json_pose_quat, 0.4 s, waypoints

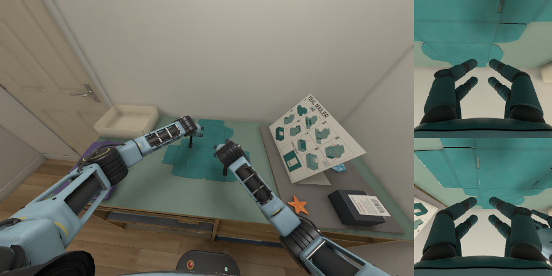R 550 -39 145, 64 0 -77, 0 100 0, 20, tips 19 -18 131, 19 18 131, -19 18 131, -19 -18 131. L 692 128 123, 64 -1 -77, 1 100 0, 19, tips 19 18 131, 19 -18 131, -19 -18 131, -19 18 131. Base. Camera 134 8 676, 68 6 -73, 9 -100 0
{"right": {"position": [0.550, -0.039, 0.145], "rotation": [0.342, 0.001, 0.940, -0.001], "gripper": 0.020, "thumb": [0.019, -0.018, 0.131], "index": [0.019, 0.018, 0.131], "middle": [-0.019, 0.018, 0.131], "ring": [-0.019, -0.018, 0.131]}, "left": {"position": [0.692, 0.128, 0.123], "rotation": [0.339, 0.003, 0.941, -0.002], "gripper": 0.019, "thumb": [0.019, 0.018, 0.131], "index": [0.019, -0.018, 0.131], "middle": [-0.019, -0.018, 0.131], "ring": [-0.019, 0.018, 0.131]}, "base": [0.000, 0.000, 0.000]}

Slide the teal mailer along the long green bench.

{"right": {"position": [0.550, -0.040, 0.101], "thumb": [0.019, -0.019, 0.131]}, "left": {"position": [0.692, 0.128, 0.078]}}
